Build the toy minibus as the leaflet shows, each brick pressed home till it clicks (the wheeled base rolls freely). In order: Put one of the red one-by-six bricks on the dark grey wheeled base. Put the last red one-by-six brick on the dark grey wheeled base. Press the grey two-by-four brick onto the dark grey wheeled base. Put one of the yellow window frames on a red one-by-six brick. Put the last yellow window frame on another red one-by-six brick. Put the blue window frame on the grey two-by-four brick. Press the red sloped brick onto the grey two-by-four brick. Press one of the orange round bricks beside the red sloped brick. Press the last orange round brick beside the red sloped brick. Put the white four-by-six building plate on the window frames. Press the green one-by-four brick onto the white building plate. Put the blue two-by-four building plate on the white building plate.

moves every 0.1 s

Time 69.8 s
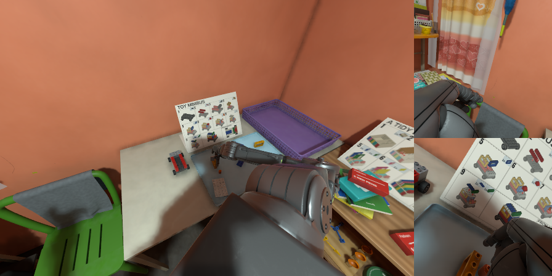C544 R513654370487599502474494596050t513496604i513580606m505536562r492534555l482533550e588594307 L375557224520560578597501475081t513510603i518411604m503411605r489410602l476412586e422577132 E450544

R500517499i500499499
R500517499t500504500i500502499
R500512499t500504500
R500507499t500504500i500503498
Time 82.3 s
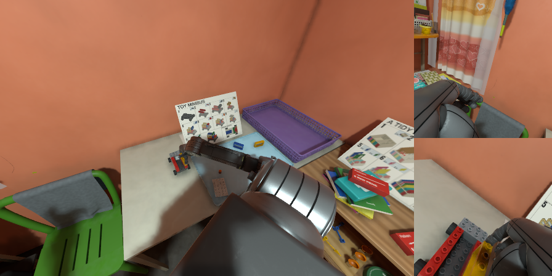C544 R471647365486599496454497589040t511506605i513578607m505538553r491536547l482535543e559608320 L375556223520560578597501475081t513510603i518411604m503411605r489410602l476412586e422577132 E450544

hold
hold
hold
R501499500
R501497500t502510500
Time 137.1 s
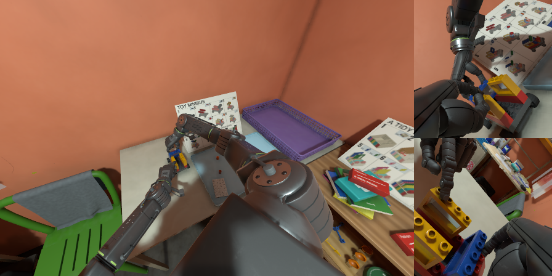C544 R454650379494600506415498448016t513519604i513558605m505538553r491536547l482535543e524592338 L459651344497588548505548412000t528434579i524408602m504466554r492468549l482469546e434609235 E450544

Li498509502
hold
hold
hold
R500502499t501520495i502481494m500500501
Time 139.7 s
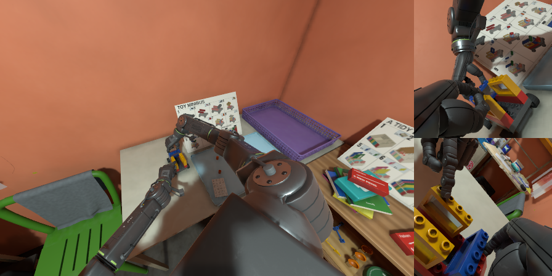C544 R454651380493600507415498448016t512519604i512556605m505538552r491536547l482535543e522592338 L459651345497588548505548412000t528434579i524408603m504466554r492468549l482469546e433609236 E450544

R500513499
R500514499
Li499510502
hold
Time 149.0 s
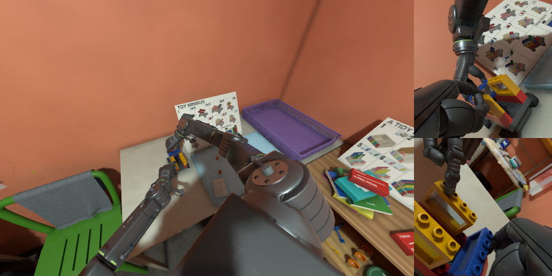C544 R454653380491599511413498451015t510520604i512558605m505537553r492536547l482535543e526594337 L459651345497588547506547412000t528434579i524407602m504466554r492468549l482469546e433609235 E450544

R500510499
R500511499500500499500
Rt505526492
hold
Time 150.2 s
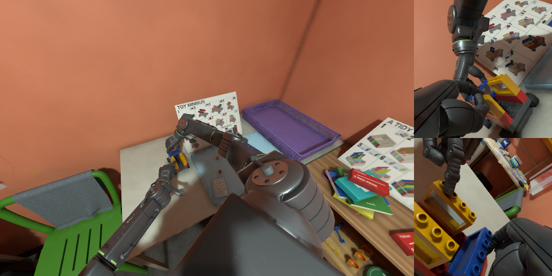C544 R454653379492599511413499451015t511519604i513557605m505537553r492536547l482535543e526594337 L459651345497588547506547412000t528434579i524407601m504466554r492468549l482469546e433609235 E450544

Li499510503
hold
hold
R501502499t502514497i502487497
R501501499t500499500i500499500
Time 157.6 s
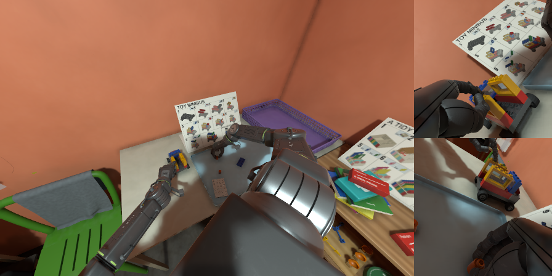C544 R518662379498599488400498499008t513530604i520551605m505550605r492534552l482533547e572584330 L459651344497588548505548412000t528434579i524408602m504466554r492468549l482469546e433609235 E450544

R500489499r500500498l501500498
R500489499
R500491499t501511497m500495498r499500498l500500498
hold
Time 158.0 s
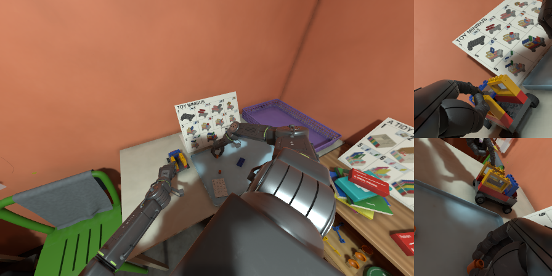C544 R518659379498599488400498499008t513529604i520550605m505550605r492534550l483533545e573581331 L459651344497588548505548412000t528434579i524408602m504466554r492468549l482469546e433609235 E450544

hold
Rr500501498l500501499 Li499509503
hold
hold
R500497498
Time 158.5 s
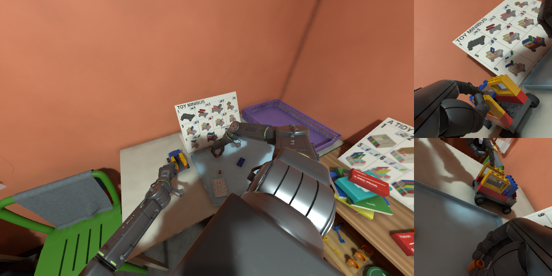C544 R518659379498599488400498499008t513529605i520550605m505550605r492535548l482534544e573581331 L459651344497588548505548412000t528434579i524408602m504466554r492468549l482469546e433609235 E450544

R498487499501500500500r500501499l500501499
R495475499503501500500
R486466500509502501500
R478463500515504502500
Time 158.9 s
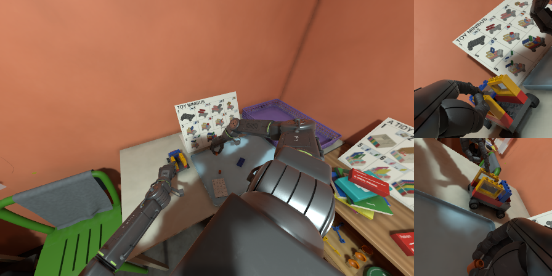C544 R516652380498600493400498500008t513529605i520550605m505550605r492536547l482535543e575575331 L459651344497588548505548412000t528434579i524408602m504466554r492468549l482469546e433609234 E450544

R471467499519505503500
R468473498522506504500
R466479498523505506500
R464484499523505507500
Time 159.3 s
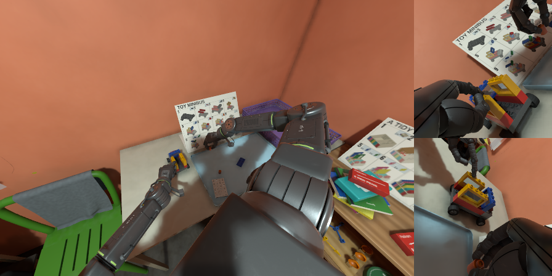C544 R506644381495598517400494505008t513529605i520550605m505550605r492536547l482535543e578562333 L459651345497588548505548412000t528434579i524408602m504466554r492468549l482469546e433609235 E450544

R461487499521505508500
R458489500518504509500
R452489501513504510500
R445491503505506510500
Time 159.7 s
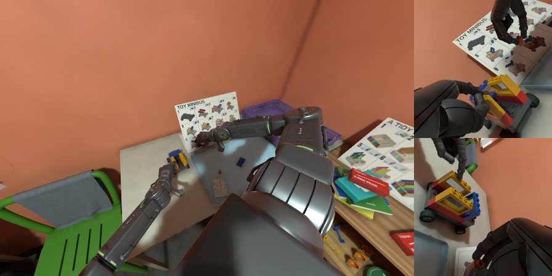C544 R492640382488593535402484508008t513529605i520550605m505550605r492536547l482535543e577566333 L459651345497588548505548412000t528434579i524408602m504466554r492468549l482469546e433609235 E450544

R441493506496509509500
R444496508488511506500
R450499508482511502500
R457501506479509499500
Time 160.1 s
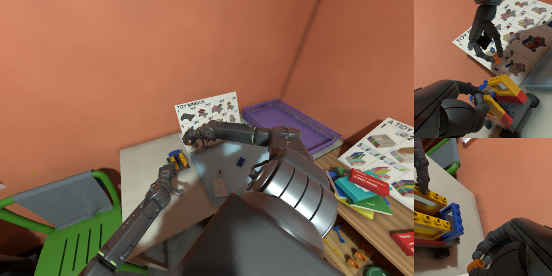C544 R475640384485596525404480521008t513529605i520550605m505550605r492536547l482535543e568584332 L459651345497588548505548412000t528434579i524408602m504466554r492468549l482469546e433609235 E450544

R461503505477508498500
R464505504477507496500 Li498509502
R465508504478506496500
R468513503481505495500
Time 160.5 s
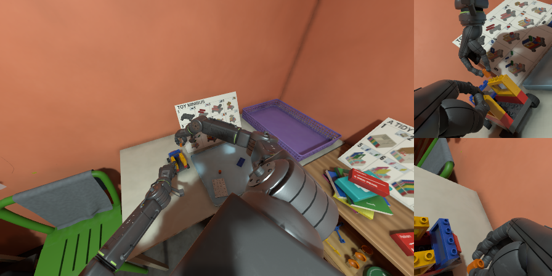C544 R464642386490600501406491533008t513529605i520550605m505550605r492536547l482535543e552592335 L459651344497588548505548412000t528434579i524408602m504466554r492468549l482469546e433609235 E450544

R473517502485504496500
R482519500 Li498509503
R491516500
R497510499499501499500 Li498510503
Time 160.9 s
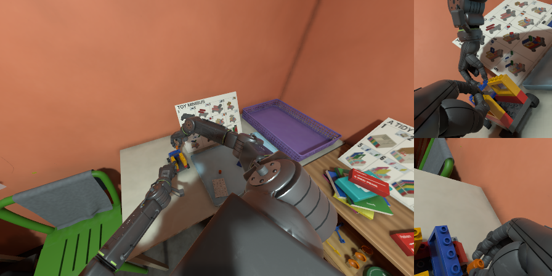C544 R459648386493599490407497536008t513529605i520550605m505550605r492536547l482535543e540595336 L459651344497588548505548412000t528434579i524408602m504466554r492468549l482469546e434609234 E450544

Li498509503
hold
R500500499
hold
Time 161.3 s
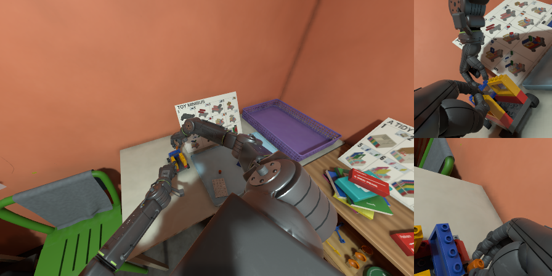C544 R459649386494599490407498536008t513529605i520550605m505550605r492536547l482535543e540595335 L459651344497588548505548412000t528434579i524408602m504466554r492468549l482469546e434609235 E450544

hold
hold
R499500497500500501500
R499501496
R499501496
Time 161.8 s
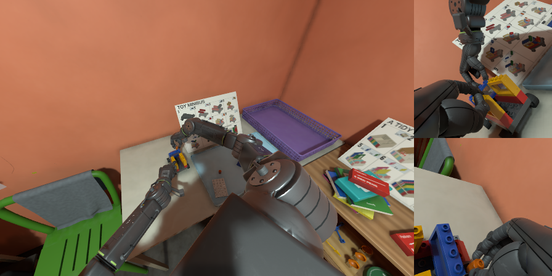C544 R459649385493599490407497536008t513529605i520550605m505550605r492536547l482535543e540596335 L459651344497588548505548412000t528434579i524408602m504466554r492468549l482469546e434609235 E450544

R499501496
R499502497
R499503498
R500503498
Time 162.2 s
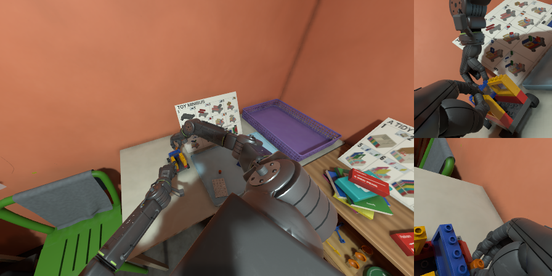C544 R458650385493599490407497536008t513529605i520550605m505550605r492536547l482535543e540596335 L459651344497588548505548412000t528434579i524408602m504466554r492468549l482469546e434609235 E450544

R500503499
hold
R499501500 Li499510503
R498500499
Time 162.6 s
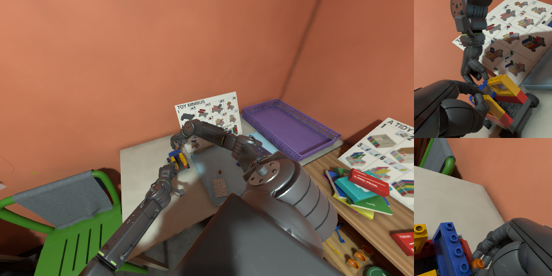C544 R458651385493599490407497536008t513529605i520550605m505550605r492536547l482535543e539596335 L459651345497588547505548412000t528434579i524408602m504466554r492468549l482469546e434609235 E450544

hold
R500500497
R501500496
R502500497
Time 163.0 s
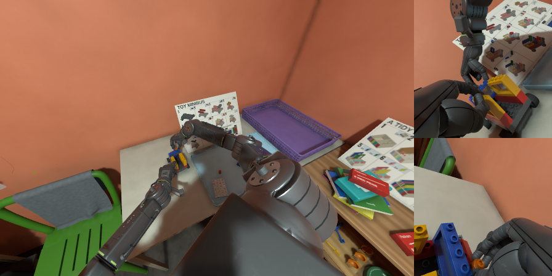C544 R458651385493599490407497536008t513529605i520550605m505550605r492536547l482535543e539596335 L459651345497588548505548412000t528434579i524408602m504466554r492468549l482469546e434609235 E450544

R502500499
hold
R501501502
R499501502 Li498509503
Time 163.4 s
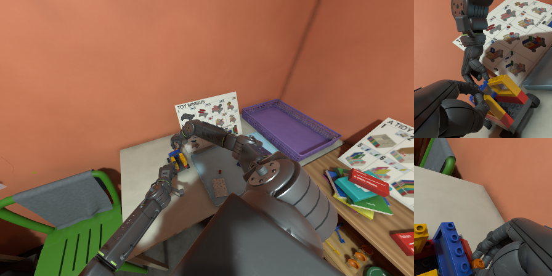C544 R459651385493599490407497536008t513529605i520550605m505550605r492536547l482535543e540597335 L459651345497588548505548412000t528434579i525408602m504466554r492468549l482469546e434609235 E450544

R498501501
R498501499 Li498509503
R499502498
R500502497
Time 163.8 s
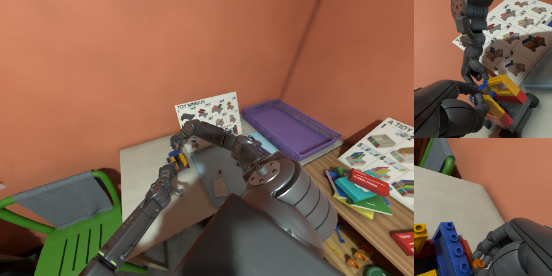C544 R458651385493599490407497536008t513529605i520550605m505550605r492536547l482535543e539597335 L459651345497588547505548412000t528434579i524407602m504466554r492468549l482469546e434609235 E450544

R501503497
R501503498
hold
hold
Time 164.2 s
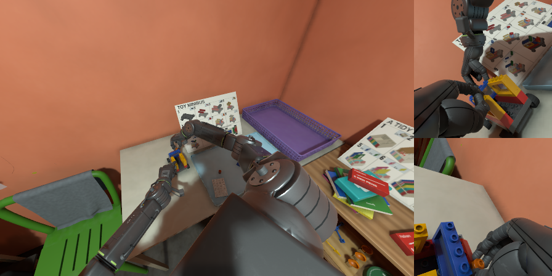C544 R458651385492599490407496536008t513529605i520550605m505550605r492536547l482535543e539597335 L459651345497588548505548412000t528434579i524408602m504466554r492468549l482469546e433609235 E450544

hold
Li499508502
hold
hold
R500502499t500506498i500497499m500498499
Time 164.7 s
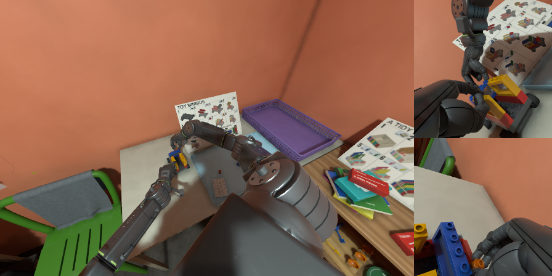C544 R458651385492599490407496536008t513529605i520550605m505550605r492536547l482535543e539597335 L459651345497588548505548412000t528434579i524408602m504466554r492468549l482469546e433609235 E450544

R500501499t500501500i500500501m500499500
Rt500499500i500501500m500501500
R500500499t500498500i500502500m500502500
Rt500498500i500502500m500503500
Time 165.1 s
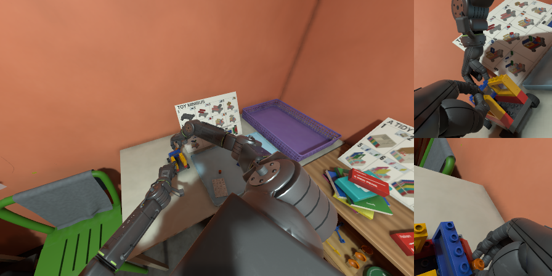C544 R458651385493599490407497536012t512527605i520552606m505551605r492536547l482535543e539597335 L459651345497588548505548412000t528434579i524408602m504466554r492468549l482469546e434609235 E450544

R500498499t500497500i500503500m500503500
R500493499i500503500
R500488499r500500501l500500501
R500485499i500501500l501498502 Li498508503
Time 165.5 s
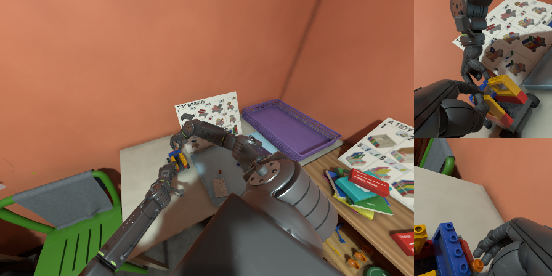C544 R458650385493599490407497536017t512524605i520555606m505554605r492536547l482535543e540596335 L459651344497588548505548412000t528434579i524408602m504466554r492468549l482469546e434609235 E450544

R500486498r500499505l501498503
Ri500499500l500499503
R500494499r500499503l500499502
Rr500500502
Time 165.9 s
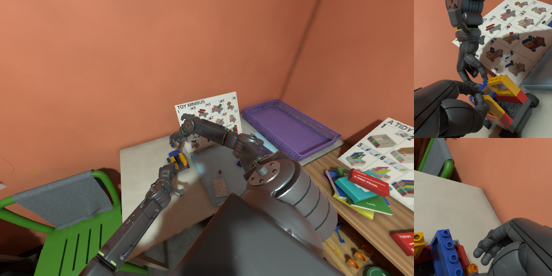C544 R458647385493599490407497536017t512524605i520554606m505554605r492534552l482533546e541595335 L459651344497588547505548412000t528434579i524407602m504466554r492468549l482469546e434609235 E450544

Rr500500502l500500501 Li499508502
Rl500500502
Rr500500502
hold
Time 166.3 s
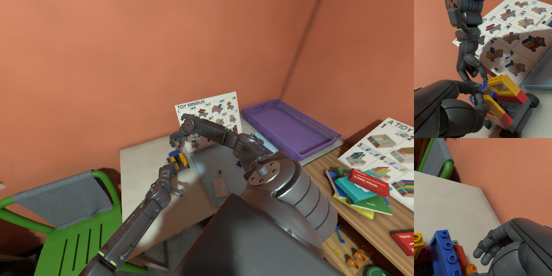C544 R458646385493599490407497536017t512524605i520554606m505554605r492534554l482533548e541595336 L459651344497588547505548412000t528434579i524408602m504466554r492468549l482469546e434609235 E450544

Rt500504500i500496500m500497500r500499502l501500502
Rt500506500i500494500m500495500
Rt500506500i500494500
R501498499502500499500t500506500i500494500m500495500
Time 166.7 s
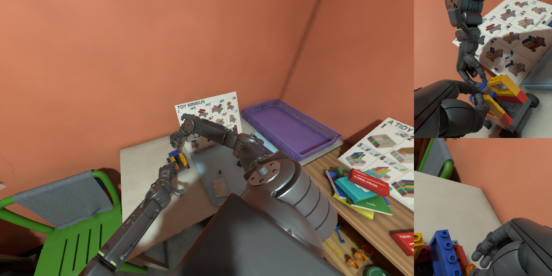C544 R458646385493599490407497536007t512530605i520549606m505549605r492533556l482533550e541595336 L459651344497588547505548412000t528434579i524408602m504466554r492468549l482469546e434609235 E450544

R501499500504500498500t500506500i500494500m500495500 Li499508503
R501499500506500497500t500506500i500494500m500495500
R501499500507500496500t500505500m500495500
R501499500507500496500t500504499i499496499m500498499r500500499
